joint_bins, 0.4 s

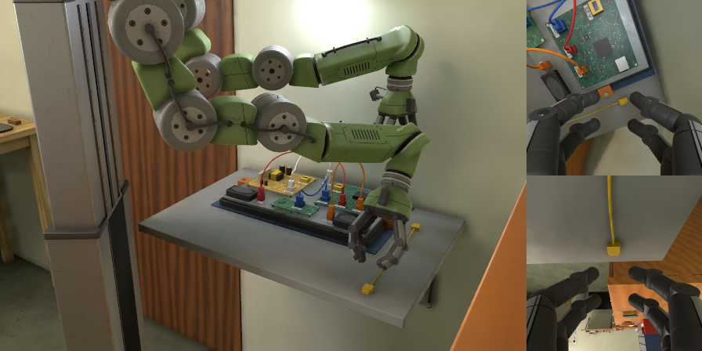R joints -17 19 51 12 34 -146 107, 494 -172 75, -35 -50 -79, 82 -57 0, 33, tips 18 -25 147, 18 24 146, -18 25 147, -18 -24 147. L joints -6 19 67 21 52 -135 -93, 608 138 200, 0 -2 -100, 86 50 -1, 33, tips 18 25 146, 18 -24 146, -18 -24 146, -18 25 147. Torso joints 830. Base. Camera 257 -1045 618, 2 92 -38, 100 -2 0

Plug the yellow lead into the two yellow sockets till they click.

125 167 66 122 106 146 125 67 128 128 128 128 128 128 128 128 128 128 128 128 128 128 128 128 128 128 128 67 128 128 128 128 128 128 128 128 128 128 128 128 128 128 128 128
